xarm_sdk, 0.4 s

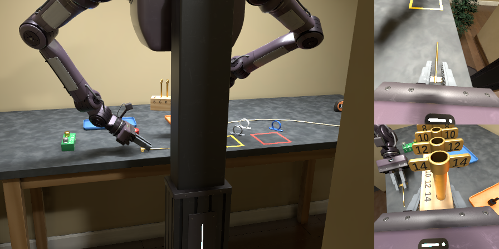R 434 -93 141, 29 80 -53, 94 -34 -1, 50. L 324 59 18, -9 -80 -59, -99 11 1, 21. Base. Camera -1028 300 543, 91 -27 -31, -27 -96 2
right.set_servo_cartesian([434.0, -93.2, 140.9, -179.4, -57.7, 69.5])
right.set_gripper_position(386)
left.set_servo_cartesian([323.8, 59.1, 17.8, 179.4, -54.0, -95.9])
left.set_gripper_position(161)
base.move(0.0, 0.0, 0.0)

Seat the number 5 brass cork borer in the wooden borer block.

right.set_servo_cartesian([433.7, -93.1, 142.1, -179.5, -58.0, 69.6])
right.set_gripper_position(308)
left.set_servo_cartesian([323.5, 59.6, 14.6, 179.4, -54.0, -95.9])
left.set_gripper_position(0)
base.move(0.0, -0.2, 0.0)
